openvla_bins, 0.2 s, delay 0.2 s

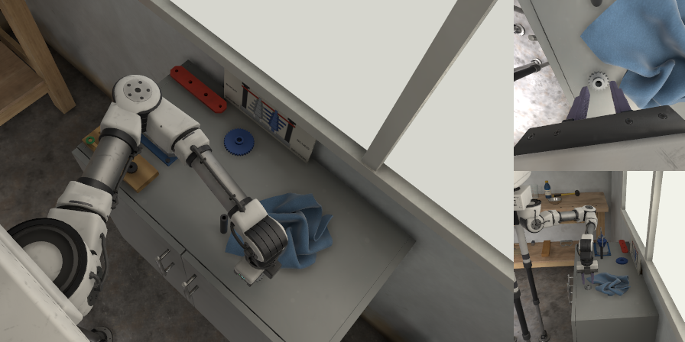R 0 221 1047, -7 43 90, 66 -65 36, 37. Base. Camera 1081, 7 -44 -90

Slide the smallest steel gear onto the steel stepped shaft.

126 132 136 128 128 128 87 128 128 128
